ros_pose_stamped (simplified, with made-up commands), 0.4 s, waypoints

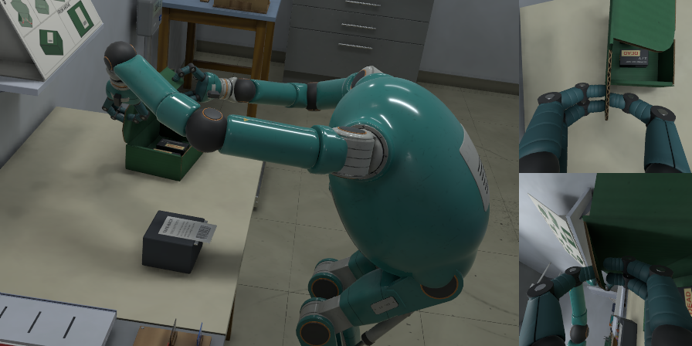R 630 -80 193, 72 67 17, 25 -1 -97, 8, tips 0 -18 130, 12 5 130, -12 8 131. L 676 119 161, 10 -47 -87, -99 2 -12, 0, tips 0 9 128, 12 -6 130, -12 -6 130. Base. Camera 16 1781 972, 16 -87 -46, -97 -23 11
right_pose: {position: {x: 0.6298, y: -0.0799, z: 0.1935}, orientation: {x: -0.609, y: 0.204, z: -0.368, w: 0.672}}
right_gripper: {position: 0.0077}
right_thumb: {thumb_x: 0.0000, thumb_y: -0.0182, thumb_z: 0.1303}
right_index: {index_x: 0.0115, index_y: 0.0055, index_z: 0.1301}
right_middle: {middle_x: -0.0115, middle_y: 0.0078, middle_z: 0.1307}
left_pose: {position: {x: 0.6760, y: 0.1186, z: 0.1608}, orientation: {x: 0.668, y: -0.701, z: 0.214, w: 0.131}}
left_gripper: {position: 0.0000}
left_thumb: {thumb_x: 0.0000, thumb_y: 0.0090, thumb_z: 0.1285}
left_index: {index_x: 0.0115, index_y: -0.0059, index_z: 0.1301}
left_middle: {middle_x: -0.0115, middle_y: -0.0057, middle_z: 0.1302}
base: {forward: 0.0000, left: 0.0000, turn_left: 0.000}

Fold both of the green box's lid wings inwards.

right_pose: {position: {x: 0.6328, y: -0.0804, z: 0.1906}, orientation: {x: -0.610, y: 0.209, z: -0.368, w: 0.670}}
right_gripper: {position: 0.0270}
right_thumb: {thumb_x: 0.0000, thumb_y: -0.0262, thumb_z: 0.1303}
right_index: {index_x: 0.0115, index_y: 0.0181, index_z: 0.1301}
right_middle: {middle_x: -0.0115, middle_y: 0.0182, middle_z: 0.1301}
left_pose: {position: {x: 0.6755, y: 0.1176, z: 0.1607}, orientation: {x: 0.667, y: -0.702, z: 0.213, w: 0.132}}
left_gripper: {position: 0.0002}
left_thumb: {thumb_x: 0.0000, thumb_y: -0.0028, thumb_z: 0.1192}
left_index: {index_x: 0.0115, index_y: 0.0056, index_z: 0.1227}
left_middle: {middle_x: -0.0115, middle_y: 0.0051, middle_z: 0.1237}
base: {forward: 0.0001, left: -0.0001, turn_left: 0.000}
